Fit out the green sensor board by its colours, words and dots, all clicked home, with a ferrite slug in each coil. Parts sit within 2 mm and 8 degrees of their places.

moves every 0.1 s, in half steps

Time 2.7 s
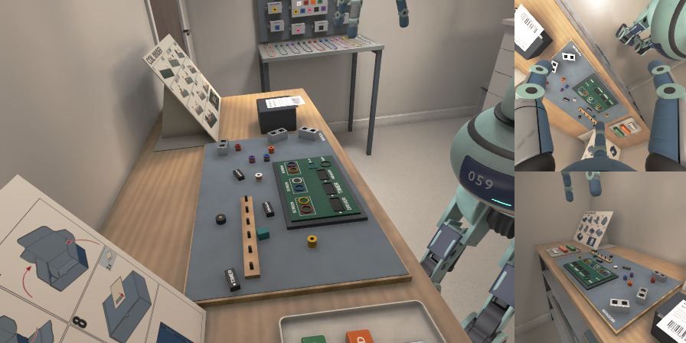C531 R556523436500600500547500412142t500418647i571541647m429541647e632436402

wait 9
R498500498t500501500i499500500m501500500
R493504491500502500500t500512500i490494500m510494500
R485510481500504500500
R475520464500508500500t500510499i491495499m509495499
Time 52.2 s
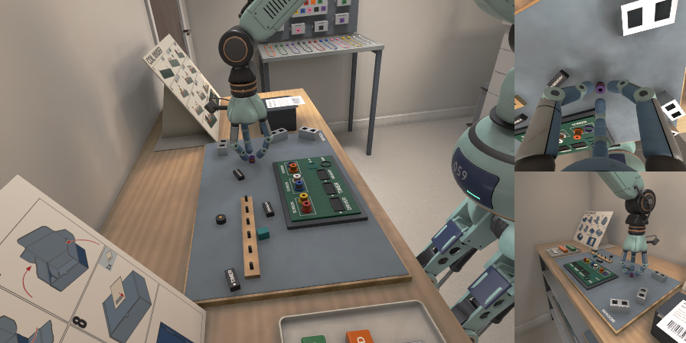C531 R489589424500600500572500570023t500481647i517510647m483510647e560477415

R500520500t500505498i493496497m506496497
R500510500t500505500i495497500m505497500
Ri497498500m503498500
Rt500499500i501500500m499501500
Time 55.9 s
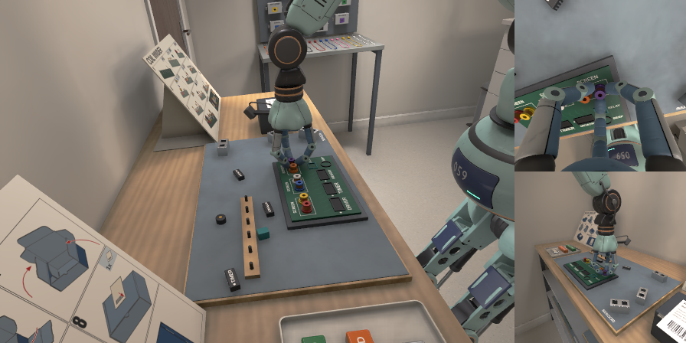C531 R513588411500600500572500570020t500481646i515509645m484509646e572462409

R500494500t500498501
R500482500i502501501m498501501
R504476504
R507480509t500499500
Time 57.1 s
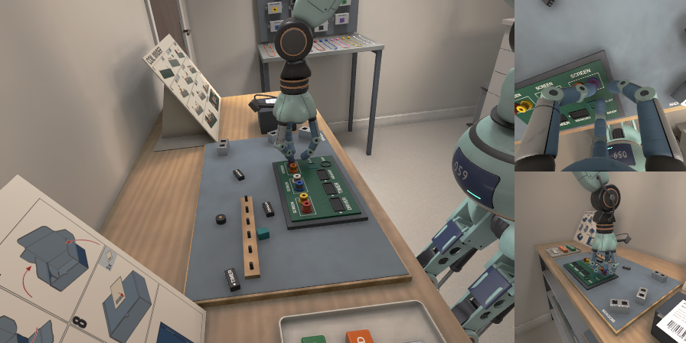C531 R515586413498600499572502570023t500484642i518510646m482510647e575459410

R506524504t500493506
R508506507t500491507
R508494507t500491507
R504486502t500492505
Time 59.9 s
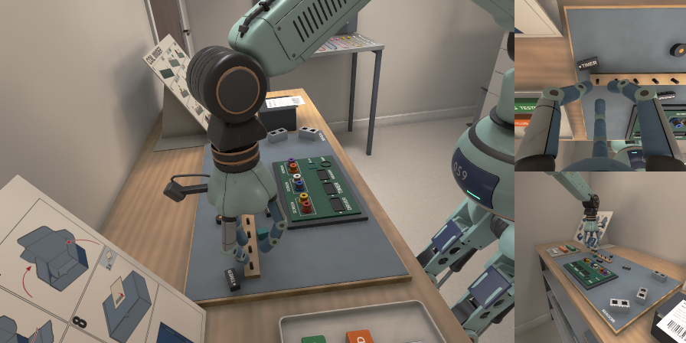C531 R491583338501600500544499590027t500479647i518510646m481510647e561485374

R497504492
hold
R500500500
hold
R500508500t500505500i496498500m505498500
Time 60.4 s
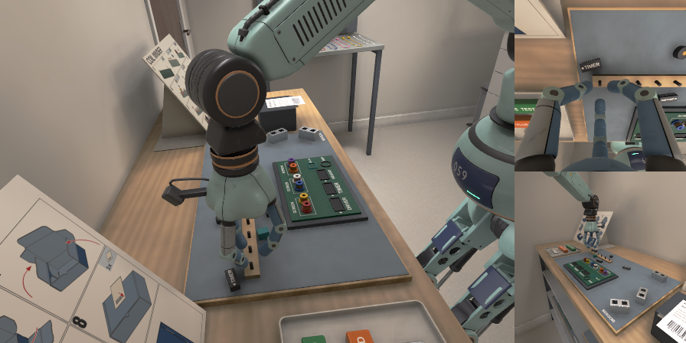C531 R490584337501600500544500590027t500479647i518510646m481510647e561486373

R498522500
R498530500t500505500i496498500m505497500
R498528500t500505500i496498500m505497500
R500518500t500505500i496498500m505497500
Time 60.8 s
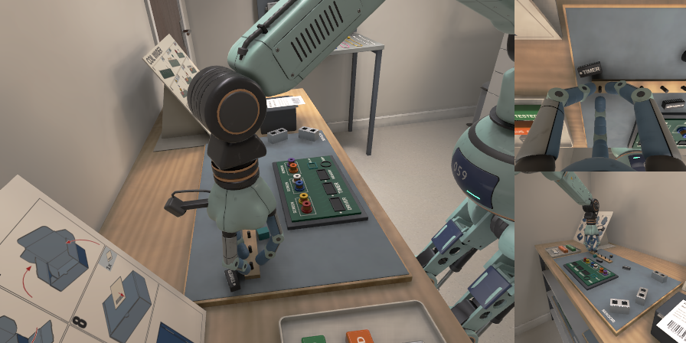C531 R490589337501600500544499590016t500485647i514508646m487508647e560489372

R500508500t500505500i496498500m505497500
Rt500505500i496498500m505497500
R500502500t500505500i496498500m505497500
Rt500506500i496497500m505497500
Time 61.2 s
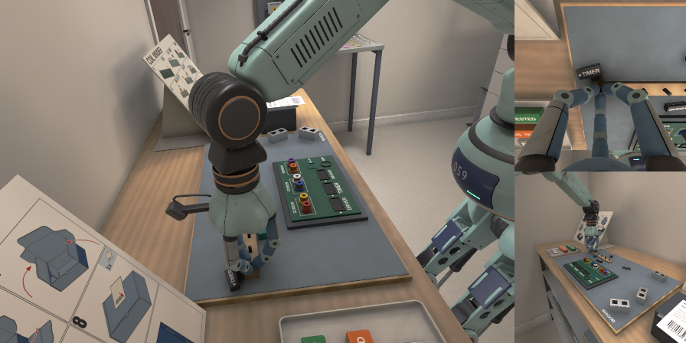C531 R490590337501600500544500590004t500491647i510506647m492505648e560490372

Rt500500499i496497500m501499499
Rt500503498i497498498m505497497
Rt500507496i493496495m509494494
Rt500509496i492496495m511494494
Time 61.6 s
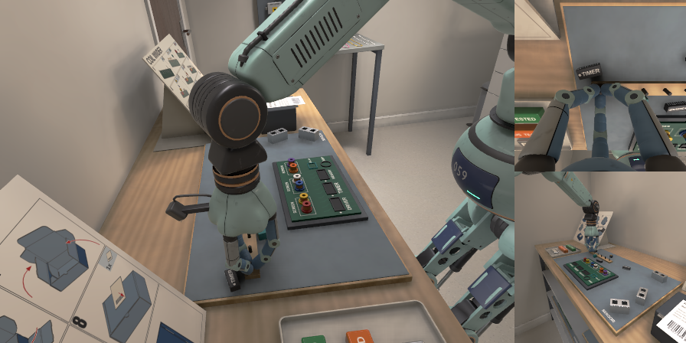C531 R490590337501600500544500590003t500491647i509505647m492504647e560490372

R500496500t500506497i494497496m509495495
R500488500m508495495
R500478500498498500500
R502472502i493496496
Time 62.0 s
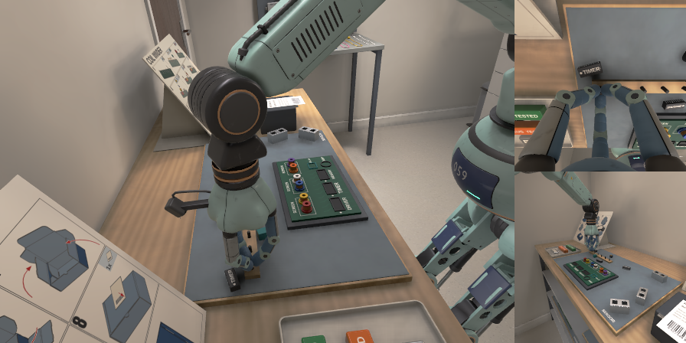C531 R490588337501600500543500590001t500492647i509505646m493504647e560488373

R513468515500498500500
R529468536500492500500
R544472556500482500500
R553482566500474500500
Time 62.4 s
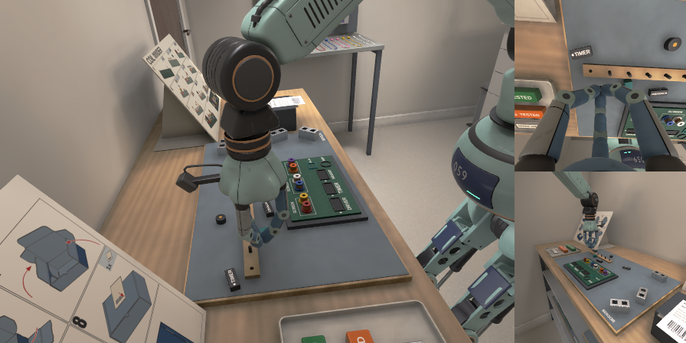C531 R496581344500600499537501593001t500492647i509505646m493504647e565477378

R557490573500466500500
R559496573502462500500t500507497i492496496m508494495
R557500571502462498500t500506498i493497497m507495496
R555500566500464498500t500507497i492496496m508494495
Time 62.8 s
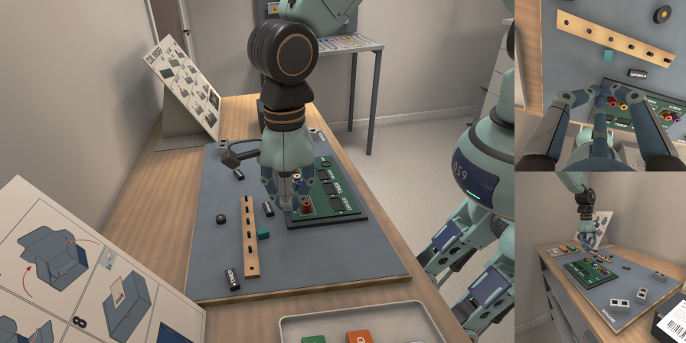C531 R509580359500600499510501599001t500492647i509505646m493504647e573464386

R544502556500470500500t500506497i493497497m507495496
R529506538502478500500i493496496m508495495
R516506521502488498500
hold
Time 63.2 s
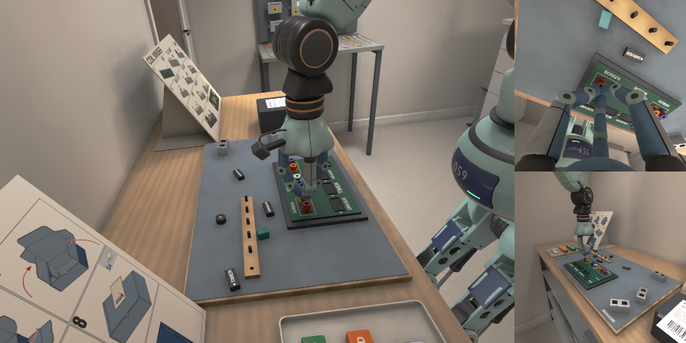C531 R516581369500600500493500600001t500492647i508505646m493504647e577460390

hold
R500500500500500500500m507495496
hold
hold
R500506498
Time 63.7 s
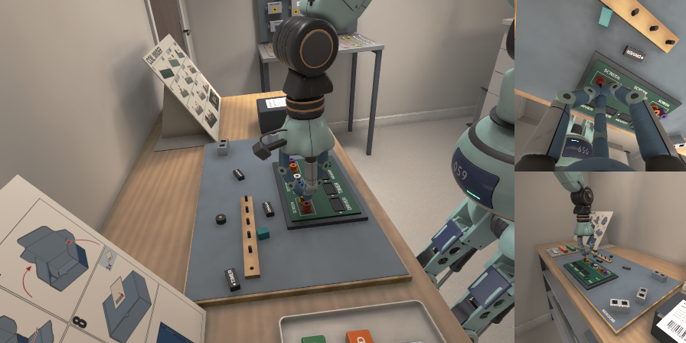C531 R517581369500600500493500600001t500492647i508505646m493504647e577460390

R502512498
R502514500
R500512500
hold
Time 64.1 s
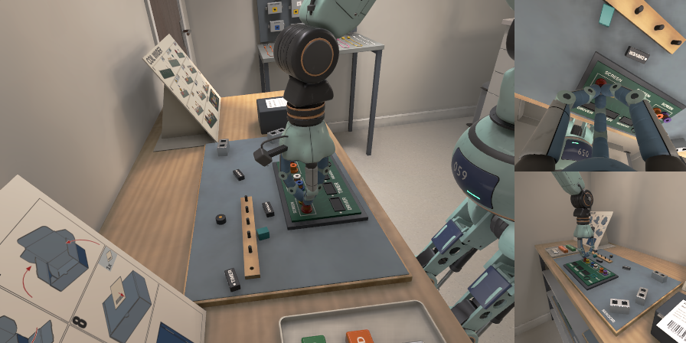C531 R517584369500600500493500600001t500492647i508505646m493504647e576461390

hold
hold
R500504500t500503498i497498498m504497498
R500510500t500499500i499500500m501500500
Rt500498500i502501500m498501500
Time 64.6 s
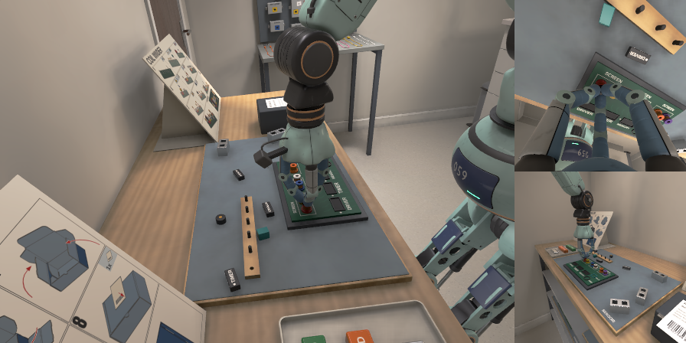C531 R517584369500600500493500600003t500491647i509505647m492505648e575461390

Rt500496500i504502500m496502500
Rt500490499i509505499m490506499
Rt500488500i510506500m486508500
R500498500t500491500i506504501m491505500
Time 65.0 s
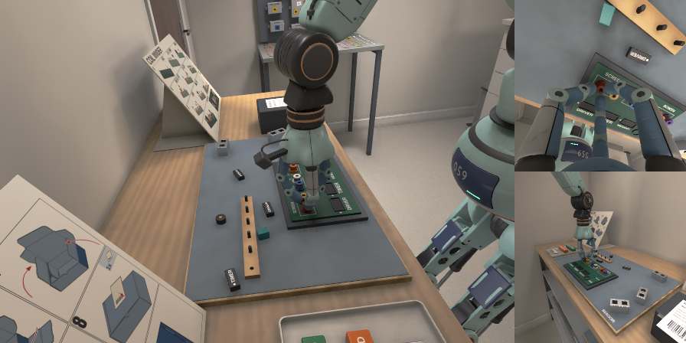C531 R517585369500600500493500600020t500482647i516509646m485509647e575461390

R500494500t500496500i503502501m496502500
R500486500
R498480500500498500500m501499500
R491482491500496500500
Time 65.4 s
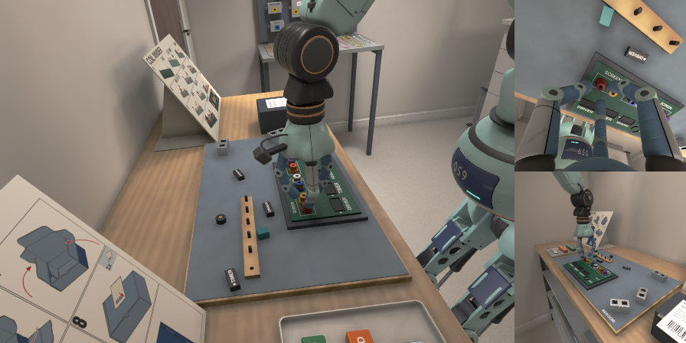C531 R516582369500600500492500600028t500478647i519511647m481511647e576460390

R479490480500492500500
R461496465500484500500
R442498451500480500500
R432500443500476500500
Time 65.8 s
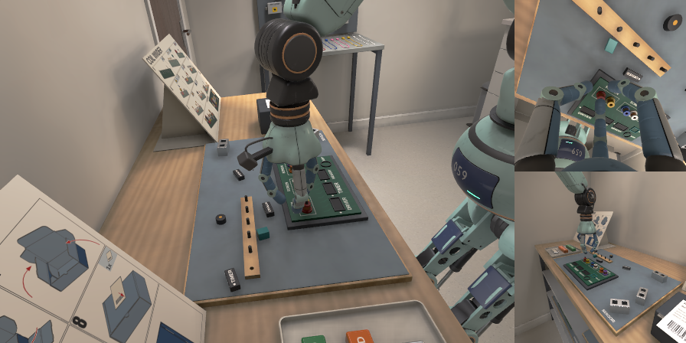C531 R508580361500600500482500598027t500478647i519511647m482511647e572465387

R431502438500474500500
R432504441500476500500
R438506447500478502500
R455512460498482502500
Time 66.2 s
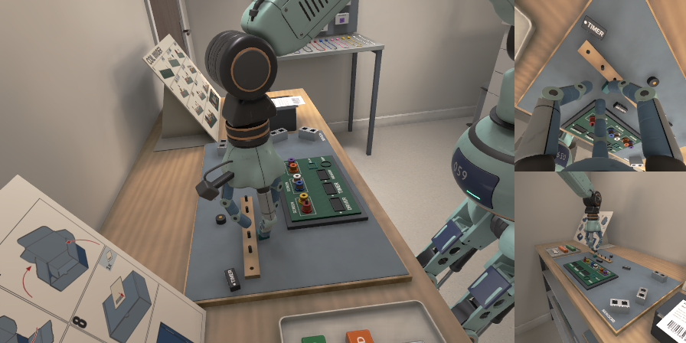C531 R493581349501600500464500593027t500478647i519511647m482511647e563479379

R476518478498488502500
R490512493
hold
R500500500500500500500
